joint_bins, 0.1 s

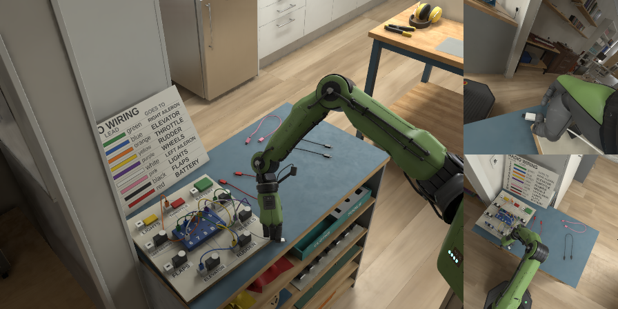R joints -49 118 92 49 63, 408 -355 912, -6 14 -99, 29 95 12, 8, tips 18 31 107, 18 64 108, 7 44 74, -10 40 66. Torso joints 676. Base. Camera 708 399 1941, -17 -73 -66, -96 26 -4

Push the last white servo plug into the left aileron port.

128 128 129 128 128 21 128 128 128 128 128 128 128 128 128 128 128 128 130 128 128 128
